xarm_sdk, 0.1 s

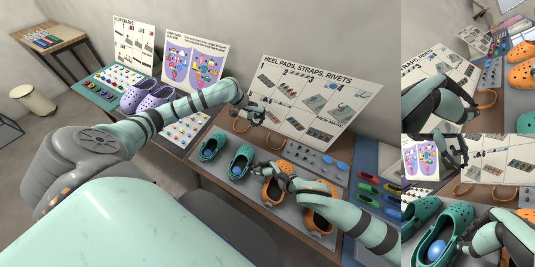R 356 3 44, -31 74 -60, 94 16 -29, 2, tips 13 28 105, 13 49 106, 6 37 57. L 504 75 124, -7 -31 -95, -65 74 -19, 2, tips 13 -29 104, 13 -50 105, 6 -37 55. Base. Camera 94 43 594, 43 35 -83, 57 -82 -5
right.set_servo_cartesian([355.8, 2.7, 43.8, -154.1, -48.2, 79.8])
right.set_gripper_position(19)
right.move_thumb(12.6, 28.5, 104.6)
right.move_index(13.2, 48.9, 105.9)
right.move_middle(5.8, 36.9, 56.7)
left.set_servo_cartesian([503.6, 75.0, 124.0, -168.7, -14.8, -141.4])
left.set_gripper_position(17)
left.move_thumb(13.0, -29.3, 104.2)
left.move_index(13.2, -50.0, 105.0)
left.move_middle(5.8, -37.0, 54.9)
base.move(0.0, 0.0, 0.0)

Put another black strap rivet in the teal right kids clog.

right.set_servo_cartesian([355.6, 2.6, 43.8, -154.1, -48.2, 79.8])
right.set_gripper_position(0)
right.move_thumb(13.6, 34.7, 102.8)
right.move_index(14.2, 42.7, 104.1)
right.move_middle(5.7, 36.9, 56.2)
left.set_servo_cartesian([482.0, 89.7, 125.9, -170.6, -21.7, -135.3])
left.set_gripper_position(0)
left.move_thumb(13.7, -35.8, 102.4)
left.move_index(13.9, -45.0, 103.7)
left.move_middle(5.7, -36.9, 54.8)
